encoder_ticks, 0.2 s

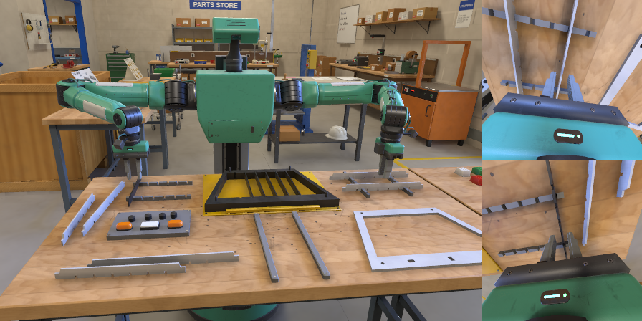R joints 116 82 -121 131 -90 84 -131, 403 -380 55, 0 0 -100, 0 -100 0, 24. L joints 122 84 -125 110 92 -85 -65, 471 506 63, 0 -1 -100, 100 0 0, 24. Torso joints 585. Base. Camera 1516 -127 509, -93 10 -34, 11 99 1
3372,2979,673,3542,1020,3002,552,24,3431,3005,628,3302,3096,1079,1307,24,585,0,0,2048

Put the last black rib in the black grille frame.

3373,2978,673,3542,1019,3002,554,24,3427,3008,627,3303,3092,1084,1306,24,585,0,0,2048
